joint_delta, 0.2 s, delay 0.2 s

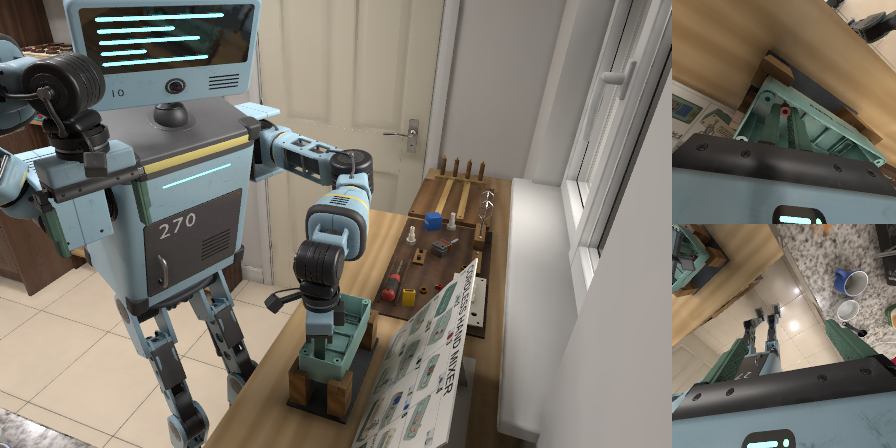R joints 11 138 34 111 143 -91 39, 328 -281 417, 0 0 -100, 0 -100 0, 110. L joints 108 4 -97 70 -86 85 -73, 515 -24 110, -1 1 -100, -65 76 1, 12. Torso joints 482. Base. Camera 945 -491 760, -56 66 -50, 76 65 2

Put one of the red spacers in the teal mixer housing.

L479498488495485481499488 B500500500
